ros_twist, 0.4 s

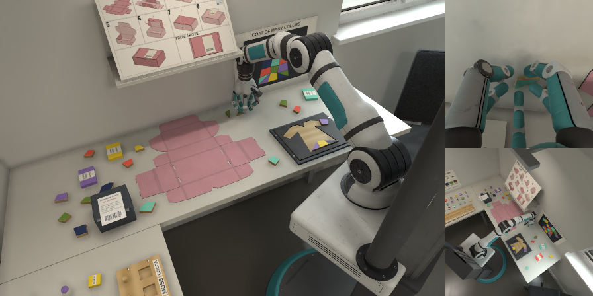R 716 -193 842, 1 2 -100, 90 43 1, 36, tips 0 -26 146, 25 -8 146, 15 21 147, -15 21 147, -25 -8 147. Base. Camera -94 657 1688, 55 -48 -68, -69 -72 -6

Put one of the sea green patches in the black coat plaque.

twist: {linear: {x: 0.042, y: 0.004, z: -0.018}, angular: {x: 0.05, y: -0.03, z: -0.23}}
gripper: {position: 0.035}
thumb: {thumb_x: 0.000, thumb_y: 0.000, thumb_z: 0.000}
index: {index_x: 0.000, index_y: 0.000, index_z: 0.000}
middle: {middle_x: 0.000, middle_y: 0.000, middle_z: 0.000}
ring: {ring_x: 0.000, ring_y: 0.000, ring_z: 0.000}
little: {little_x: 0.000, little_y: 0.000, little_z: 0.000}
cmd_vel: {linear: {x: 0.000, y: 0.000}, angular: {z: 0.000}}
